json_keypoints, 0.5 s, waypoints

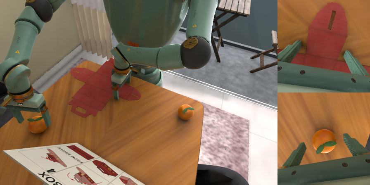R 675 -162 794, 20 9 -98, 32 -95 -2, 96. L 347 39 752, 0 0 -100, 100 -1 0, 110. Camera 827 304 1386, -60 -22 -77, -42 91 6
{"right": {"points": [650.5, -172.1, 911.3, 656.4, -107.0, 795.1, 693.6, -216.8, 793.3]}, "left": {"points": [347.4, 39.1, 872.0, 412.3, 38.7, 752.0, 282.5, 39.5, 752.0]}}

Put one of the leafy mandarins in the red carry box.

{"right": {"points": [649.2, -172.5, 879.6, 658.7, -120.6, 763.4, 688.9, -202.0, 761.9]}, "left": {"points": [346.8, 38.7, 871.9, 401.9, 38.7, 752.4, 293.5, 39.4, 751.5]}}
